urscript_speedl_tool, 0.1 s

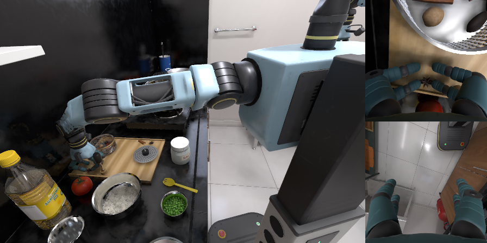R 649 198 791, 0 100 0, -98 0 -22, 112, tips 19 -66 131, 19 66 131, -19 66 131, -19 -66 131. L -416 532 495, 0 100 1, 99 0 13, 17, tips 19 16 109, 19 -17 109, -19 -17 109, -19 18 109. Base. Camera 535, -3 54 84, 100 5 0

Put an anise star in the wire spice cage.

speedl(in_tool([0.000, 0.000, 0.000, 0.00, 0.00, 0.00]), a=5) # right
rq_move(0) # right
set_thumb([0.000, 0.000, 0.000]) # right
set_index([0.000, 0.000, 0.000]) # right
set_middle([0.000, 0.000, 0.000]) # right
set_ring([0.000, 0.000, 0.000]) # right
speedl(in_tool([0.000, 0.000, 0.000, 0.00, 0.00, 0.00]), a=5) # left
rq_move(236) # left
set_thumb([0.000, -0.017, 0.000]) # left
set_index([0.000, 0.015, 0.000]) # left
set_middle([0.000, -0.020, 0.002]) # left
set_ring([0.000, 0.019, 0.001]) # left
set_base([0.000, 0.000, 0.00])
